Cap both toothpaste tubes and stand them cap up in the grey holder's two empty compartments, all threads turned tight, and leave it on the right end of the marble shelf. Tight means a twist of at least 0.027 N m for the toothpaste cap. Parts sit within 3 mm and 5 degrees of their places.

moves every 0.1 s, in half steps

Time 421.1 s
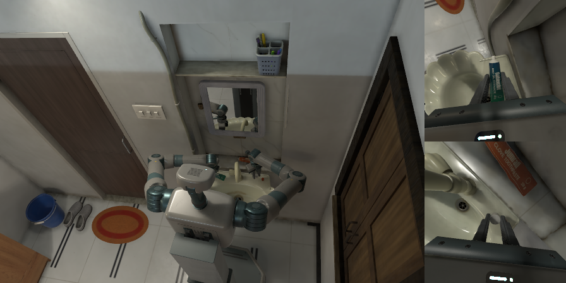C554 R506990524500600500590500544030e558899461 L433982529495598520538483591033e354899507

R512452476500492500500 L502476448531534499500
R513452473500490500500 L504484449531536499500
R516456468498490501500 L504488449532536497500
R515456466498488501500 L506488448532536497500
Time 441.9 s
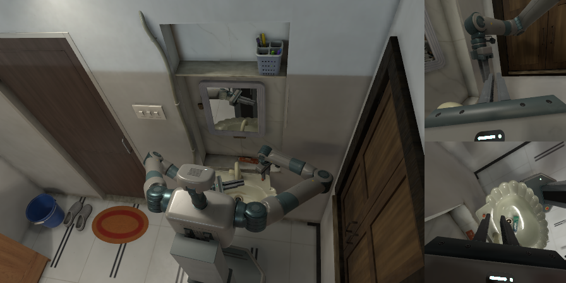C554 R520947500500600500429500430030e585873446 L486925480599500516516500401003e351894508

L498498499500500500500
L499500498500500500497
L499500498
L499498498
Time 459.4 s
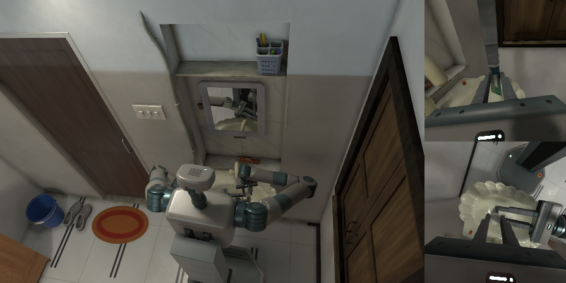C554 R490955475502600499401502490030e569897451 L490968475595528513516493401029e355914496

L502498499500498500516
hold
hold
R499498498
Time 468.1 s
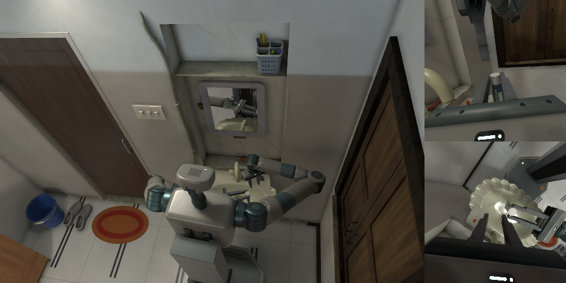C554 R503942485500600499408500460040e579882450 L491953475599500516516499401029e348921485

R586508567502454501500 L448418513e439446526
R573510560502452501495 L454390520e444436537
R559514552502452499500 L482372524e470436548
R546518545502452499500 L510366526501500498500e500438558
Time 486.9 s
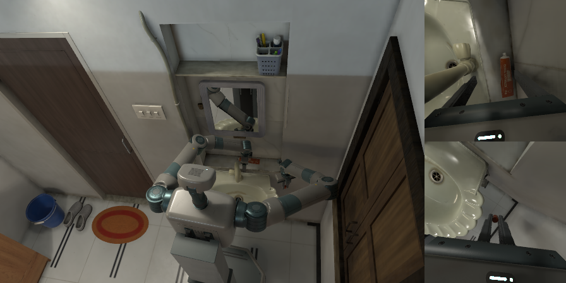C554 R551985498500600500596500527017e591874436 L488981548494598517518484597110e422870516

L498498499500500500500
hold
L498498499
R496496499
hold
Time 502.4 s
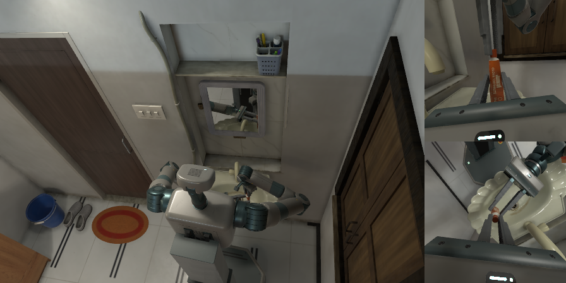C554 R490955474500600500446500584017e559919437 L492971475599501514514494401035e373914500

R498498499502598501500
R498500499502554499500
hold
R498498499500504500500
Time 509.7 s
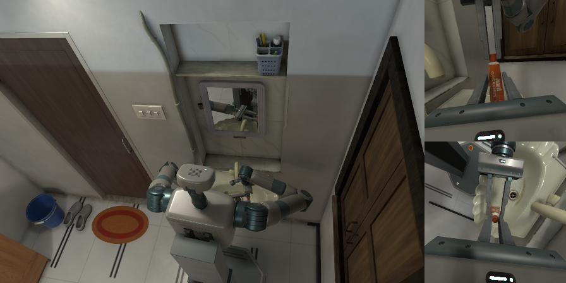C554 R490955474500600501489499599017e563914440 L493967475599500515515495401040e372913500

R497498497500508500500e510482512 L508434500511500503495e454494499
R498498499e507486510 L508448498509500502500e463496496
R498498499500504500500 L504468499e479498498
hold
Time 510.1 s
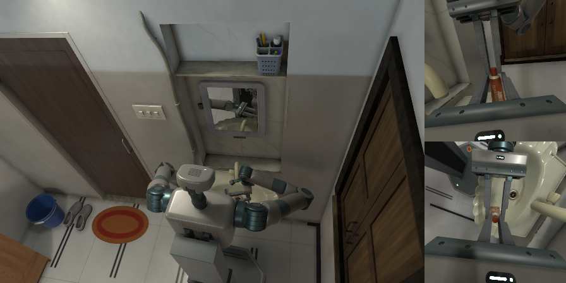C554 R490955474500600501492499600017e564911442 L494959475599501515515500401035e365913500

L499496498502500499495
hold
L499498498502500499495
hold
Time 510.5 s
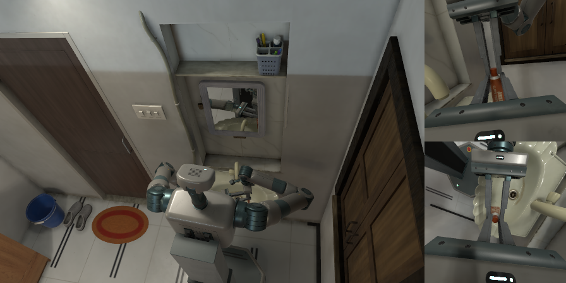C554 R490955474500600501493499600017e564911442 L494959475599501515515501401030e365913500

L499498498500500500495
L499498498500500500505
hold
L499498498500500500505
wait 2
R499498498502500499510
hold
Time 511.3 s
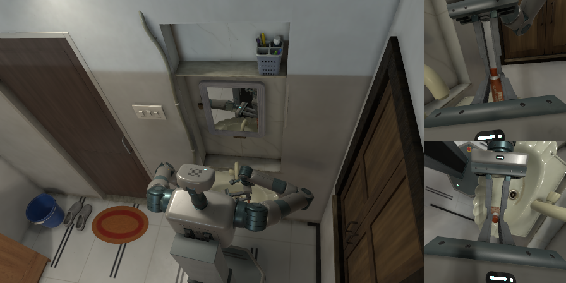C554 R490955474500600501493499600017e564911442 L494959475599501515515501401028e365913500

hold
hold
R499490496e505488509
R499466496e513462530
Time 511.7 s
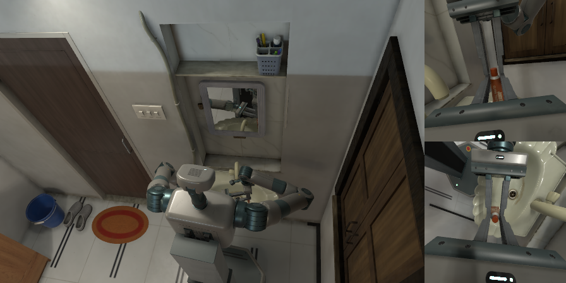C554 R490955474500600501493499600027e564911442 L494959475599501515515501401028e365913500

R504440499e526428549
R524422505e544408546
R551424510498500501500e565392525
R582446518e584396487
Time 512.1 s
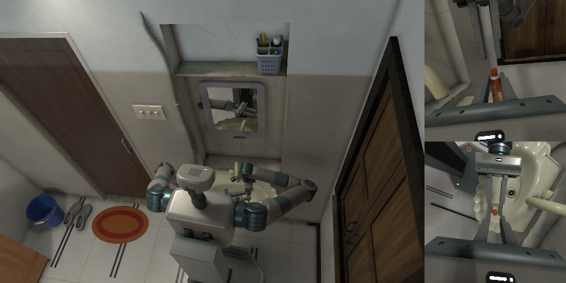C554 R493945475500600502492498600027e571898448 L494959475599501515515501401028e365913500

R607470524 L493492498
R620488526 L473472501
R622492527 L455446509499500498500
R620494528 L446414515e437442528
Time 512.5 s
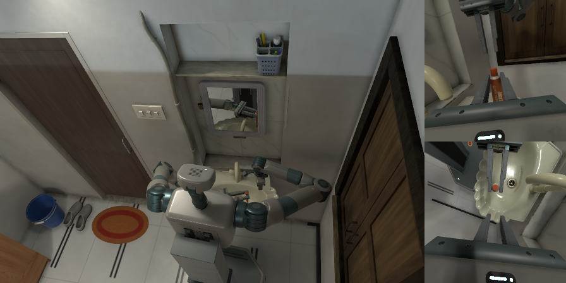C554 R512941480500600500493500600027e585885439 L491956476599501515515500401028e361911501

R614494528 L454390521e441432534
R599494526499500498500 L480374524e463426540
R578494519 L505368526499498498500e484430540
R549496511 L524366524e504430543
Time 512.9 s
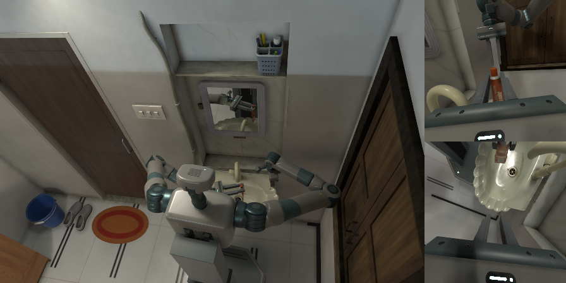C554 R530940484500600500493500600027e593879428 L486937480599501515515500401028e353899507

L529368523e515428546
L529366523501498498500e522422548
L527366523e528416548
L527366523e532410545
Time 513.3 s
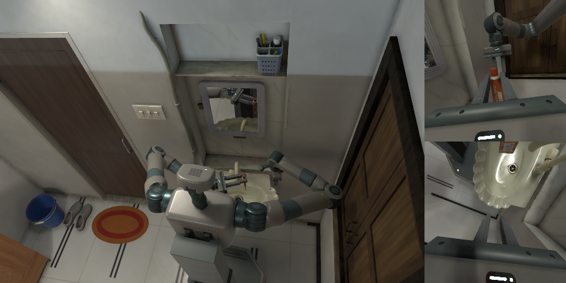C554 R533940485500600500493500600027e594878426 L491915484599500516516500401028e356886514

L528368525500498500500e533404543
L531368527e534396540
L530368527500496500500e536390538
L529368529e534382532
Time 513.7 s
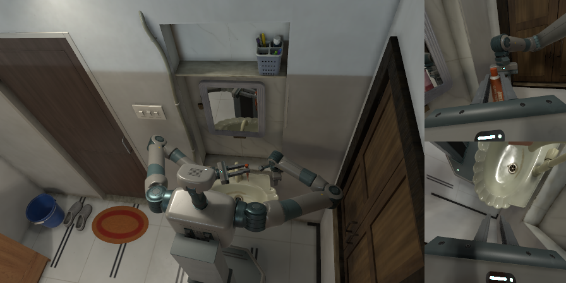C554 R533940485500600500493500600027e594878427 L496893489598501517517500402028e362869522

L530368531501496498500e530380527
L529368535501496498500
L529370537501496498500
L528370540499494498500
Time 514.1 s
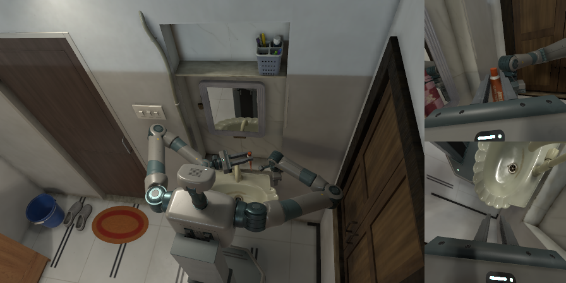C554 R533940485500600500493500600027e594878427 L502872495598500519519500402028e367849525

L528370540500494500500e514370498
L527370538500494500500e510368493
L525368537500494500500e510366483
L521368531500492500500
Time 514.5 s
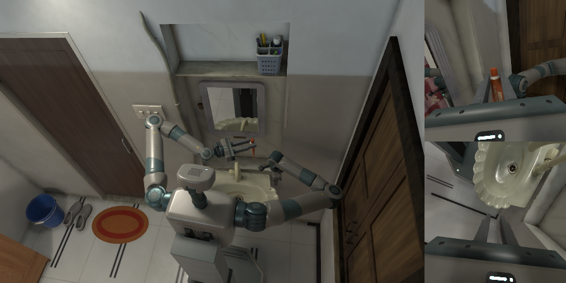C554 R533940485500600500493500600027e594878427 L507851502597500522522500403028e369827525

L517364530501490498500
L512364526502488499500
L509362523502488499500
L503362518500486500500
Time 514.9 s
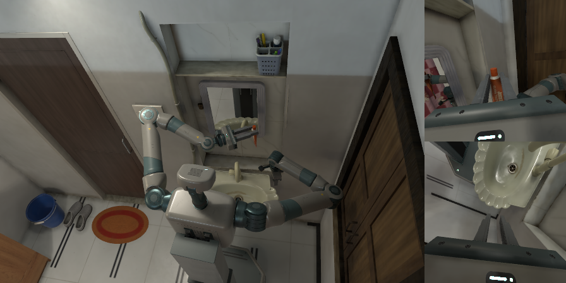C554 R533940485500600500493500600027e594878427 L510828507596500528528500404028e370805519

L499360513499486498500
L494360508499484498500
L491360507499484498500e489380424
L491360505500484500500e488382414
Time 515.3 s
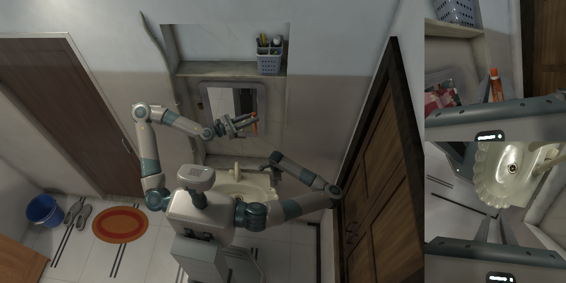C554 R533940485500600500493500600027e594878427 L510805509593500536536500407028e368785508

L489362505500484500500e489388410
L488362503500482500500e490398407
L489360505502482499500e491406405
L489360505502482499500e495412402
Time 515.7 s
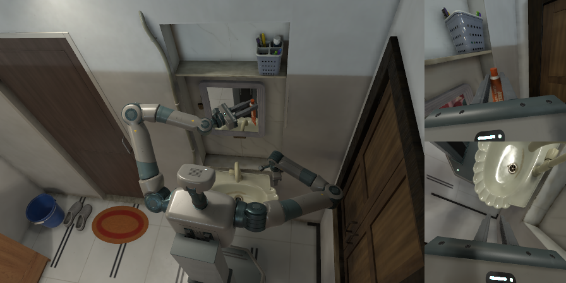C554 R533940485500600500493500600027e594878427 L509783510589500545545500411028e366766492

L489366505502484499500e497420401
L490382503499486498500e502434412
L490406501499488498500e503452430
L492440500
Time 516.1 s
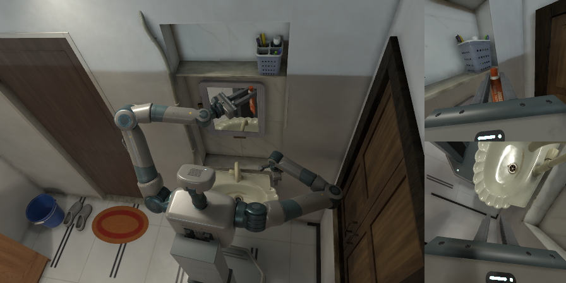C554 R533940485500600500493500600027e594878427 L508763511585500552552500415028e366754476

hold
hold
hold
hold
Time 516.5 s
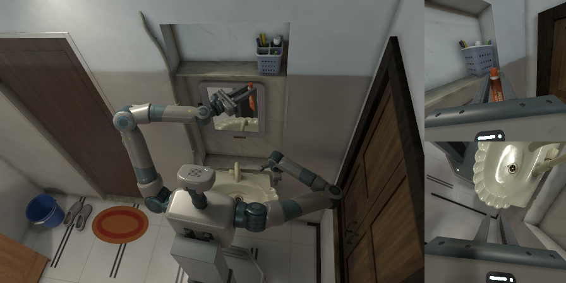C554 R533940485500600500493500600027e594878427 L508759512584500554554500416028e366753474

L496498495
hold
hold
hold
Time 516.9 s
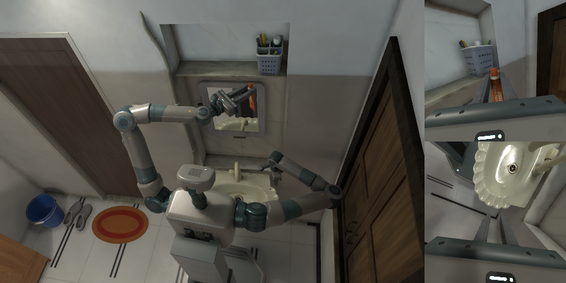C554 R533940485500600500493500600027e594878427 L508759511584500554554500416028e366752474

hold
hold
hold
R496498499 L491498498
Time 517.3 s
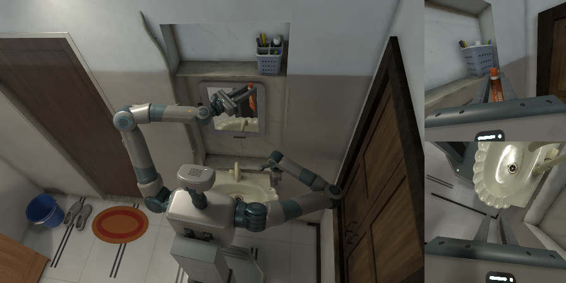C554 R533940485500600500493500600027e594878427 L508759512584500554554500416028e366753474

hold
hold
hold
hold
L492468502503498497500
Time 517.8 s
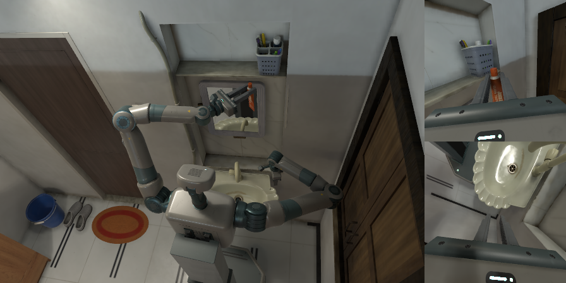C554 R532940485500600500493500600027e593878427 L508759512584500554554500416028e366753474

L490436507505496495500
L485404513508494491500
L484388515509494489500
L482380518509494487500e503496495
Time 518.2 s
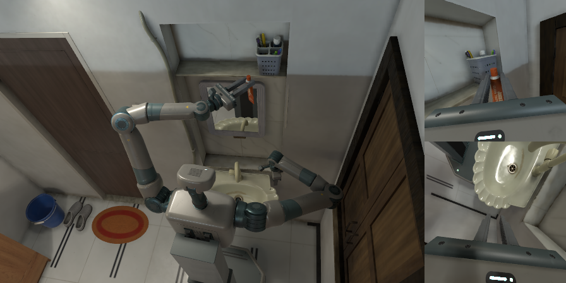C554 R532940485500600500493500600027e594878427 L506747514583495556556501417028e365750469

L481378520511492487500e506500500
L481378520511492487500e510504512
L481380520511492487500e514504513
R498496499 L480380518511492487500e519500507
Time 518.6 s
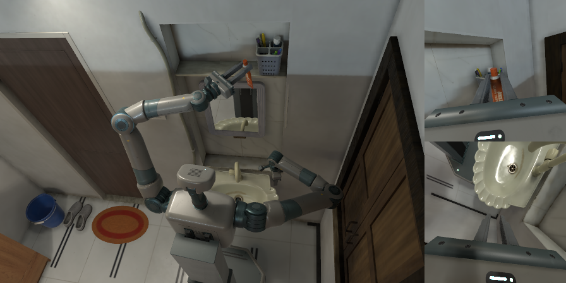C554 R532940485500600500493500600027e593878427 L504727518580486559559501419028e366750469

L480378516511492487500
L482378516510492485500e528498502
L486380516510492485500e537502512
L497394526510494485500
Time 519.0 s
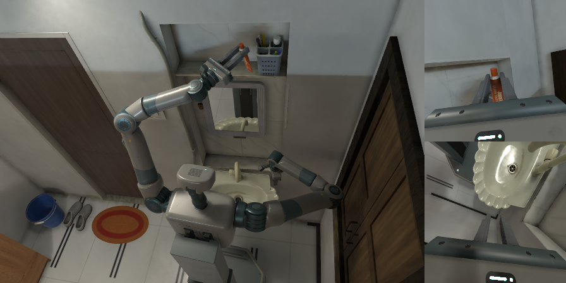C554 R532940485500600500493500600027e594878427 L502707521576477561563501422028e370749469

L513414540511494487500
L533448549509496489500
L545478549507498490500
L550500544506498492500
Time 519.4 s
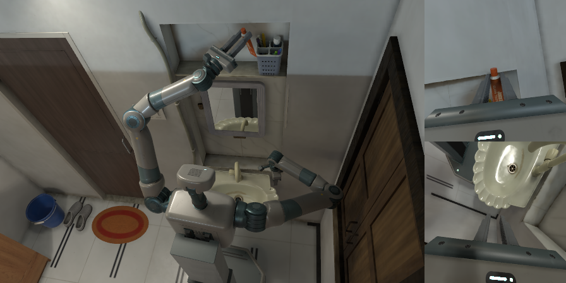C554 R532940485500600500493500600027e593878427 L507697528572469562565500424028e380750472

L546508539505500495500
L536506531
L528506525
L520512517499500502500
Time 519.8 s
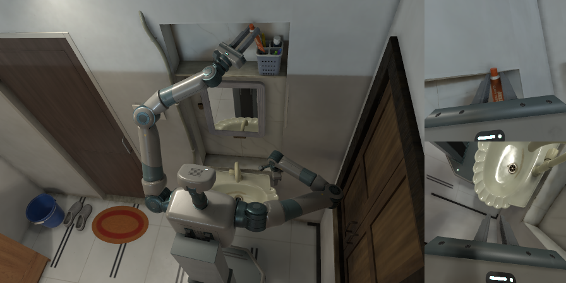C554 R533940485500600500493500600027e593878427 L515698535572467561565500424028e389753477

L515522515494500508500
L515526515489500513500
L517524516484500517500
L520522517483500520500
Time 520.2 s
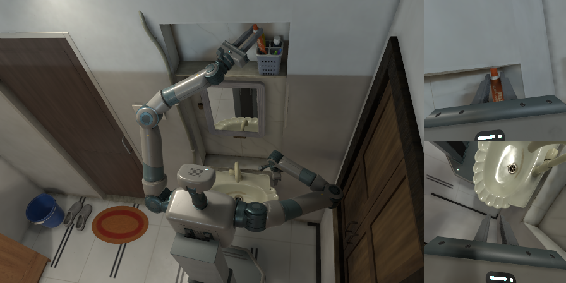C554 R532940485500600500493500600027e593878427 L518702538574474563565501424028e392753475

L519520515483500520500
L518524513485500519500
L517532516485500519500
L515544515486500516500
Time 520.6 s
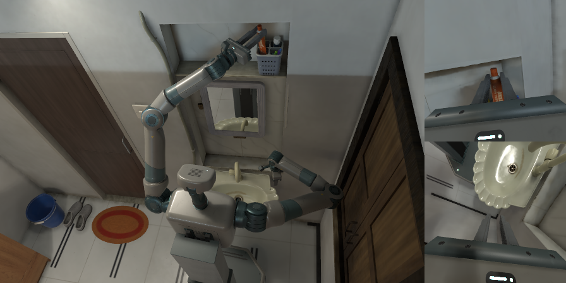C554 R533940485500600500493500600027e593878427 L522706541576489565565501424028e398753474

R496498499 L512552513487500514500
L509560508491500511500e510510512
L505562505492500509500e501506510
L502562501494500508500
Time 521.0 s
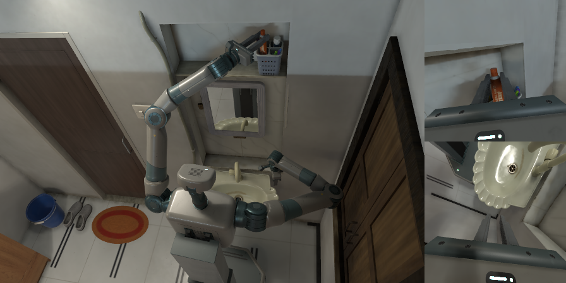C554 R532940485500600500493500600027e593878427 L525716544576499565565501424028e400754476

L501562502493500506500
L503562503495500505500
L502558506495500505500
L501540504
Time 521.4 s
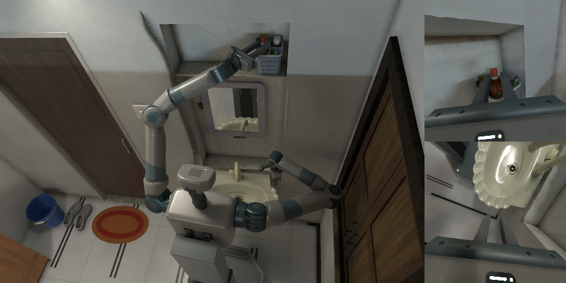C554 R532940485500600500493500600027e593878427 L526727545576503565565501424028e398755477

L498520501
hold
hold
hold
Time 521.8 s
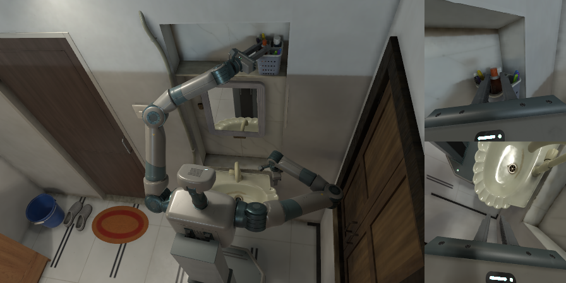C554 R532940485500600500493500600027e593878427 L526730545576505565565501424028e398755478

hold
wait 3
L496496493
hold
hold
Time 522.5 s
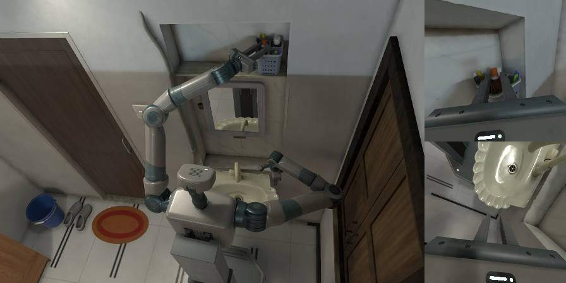C554 R532940485500600500493500600027e593878427 L526729545576505565565501424028e398755478

hold
L495498497
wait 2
L493500498
L493502496
L493504496
